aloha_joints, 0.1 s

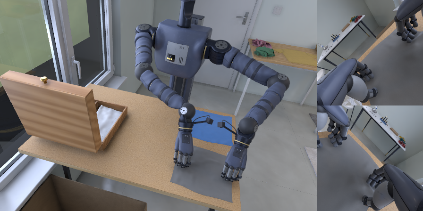R joints 74 -22 -93 44 44 -57 58, 587 246 836, 3 1 -100, 93 36 3, 31, tips 14 19 124, 21 66 125, 4 64 125, -12 64 122, -28 66 109. L joints 66 73 -84 94 64 -37 28, 568 421 836, 4 0 -100, -100 7 -4, 24, tips 15 -25 125, 21 -64 125, 4 -63 125, -12 -64 122, -28 -66 109. Torso joints 662. Base. Camera 1233 323 1569, -77 -27 -58, -39 91 9
[1.149, 1.275, -1.463, 1.636, 1.109, -0.652, 0.497, 0.25, 0.015, -0.025, 0.125, 0.021, -0.064, 0.125, 0.004, -0.063, 0.125, -0.012, -0.064, 0.122, -0.028, -0.066, 0.109, 1.283, -0.383, -1.618, 0.771, 0.775, -0.999, 1.016, 0.32, 0.014, 0.019, 0.124, 0.021, 0.066, 0.125, 0.004, 0.064, 0.125, -0.012, 0.064, 0.122, -0.028, 0.066, 0.109, 0.662, 0.000, 0.000, 0.000]

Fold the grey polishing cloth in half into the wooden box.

[1.141, 1.272, -1.466, 1.629, 1.098, -0.636, 0.503, 0.15, 0.016, -0.035, 0.122, 0.021, -0.061, 0.124, 0.004, -0.062, 0.124, -0.012, -0.060, 0.122, -0.027, -0.062, 0.109, 1.277, -0.385, -1.624, 0.763, 0.766, -0.987, 1.020, 0.16, 0.015, 0.026, 0.124, 0.021, 0.064, 0.125, 0.004, 0.064, 0.125, -0.012, 0.063, 0.122, -0.028, 0.065, 0.109, 0.661, 0.000, 0.000, 0.000]
